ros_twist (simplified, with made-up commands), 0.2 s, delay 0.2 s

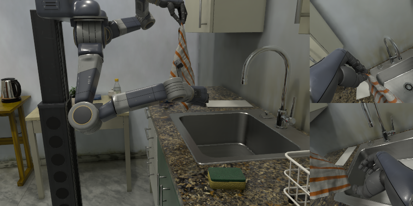R 472 -166 1072, 1 91 -42, 100 -1 0, 43, tips 15 18 125, 21 76 126, 4 76 126, -12 76 121, -28 79 109. L 469 31 1373, 34 -20 -92, -94 1 -34, 0, tips 15 -39 125, 22 -51 126, 7 -46 125, -13 -46 122, -27 -49 109. Base. Camera 190 -1165 1334, 12 95 -27, 99 -13 -1

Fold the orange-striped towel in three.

right_twist: {linear: {x: 0.000, y: 0.000, z: 0.000}, angular: {x: 0.00, y: 0.00, z: 0.00}}
right_gripper: {position: 0.043}
right_thumb: {thumb_x: 0.000, thumb_y: 0.000, thumb_z: 0.000}
right_index: {index_x: 0.000, index_y: 0.000, index_z: 0.000}
right_middle: {middle_x: 0.000, middle_y: 0.000, middle_z: 0.000}
right_ring: {ring_x: 0.000, ring_y: 0.000, ring_z: 0.000}
right_little: {little_x: 0.000, little_y: 0.000, little_z: 0.000}
left_twist: {linear: {x: 0.000, y: 0.000, z: 0.000}, angular: {x: 0.00, y: 0.00, z: 0.00}}
left_gripper: {position: 0.000}
left_thumb: {thumb_x: 0.000, thumb_y: 0.000, thumb_z: 0.000}
left_index: {index_x: 0.000, index_y: 0.000, index_z: 0.000}
left_middle: {middle_x: 0.000, middle_y: 0.000, middle_z: 0.000}
left_ring: {ring_x: 0.000, ring_y: 0.000, ring_z: 0.000}
left_little: {little_x: 0.000, little_y: 0.000, little_z: 0.000}
cmd_vel: {linear: {x: 0.000, y: 0.000}, angular: {z: 0.00}}
